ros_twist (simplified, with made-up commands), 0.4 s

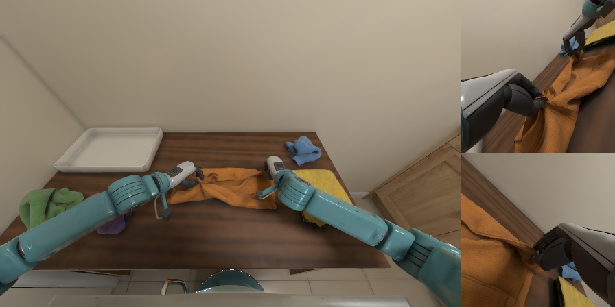R 492 -149 847, 32 0 -95, 95 0 32, 0, tips 17 44 122, 22 57 125, 4 53 124. L 436 114 881, 24 -29 -93, -80 48 -36, 0, tips 15 -47 121, 21 -57 126, 5 -53 124. Base. Head 0 49. Camera 149 0 1353, 66 0 -75, 0 -100 0

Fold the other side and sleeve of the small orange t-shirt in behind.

right_twist: {linear: {x: 0.034, y: -0.008, z: 0.018}, angular: {x: 0.00, y: 0.27, z: 0.00}}
right_gripper: {position: 0.000}
right_thumb: {thumb_x: 0.000, thumb_y: 0.000, thumb_z: 0.000}
right_index: {index_x: 0.000, index_y: 0.000, index_z: 0.000}
right_middle: {middle_x: 0.000, middle_y: 0.000, middle_z: 0.000}
left_twist: {linear: {x: 0.085, y: 0.018, z: 0.059}, angular: {x: -0.26, y: 0.28, z: 0.29}}
left_gripper: {position: 0.000}
left_thumb: {thumb_x: 0.000, thumb_y: 0.000, thumb_z: 0.000}
left_index: {index_x: 0.000, index_y: 0.000, index_z: 0.000}
left_middle: {middle_x: 0.000, middle_y: 0.000, middle_z: 0.000}
cmd_vel: {linear: {x: 0.000, y: 0.000}, angular: {z: 0.000}}
head: {pan: 0.00, tilt: 0.00}
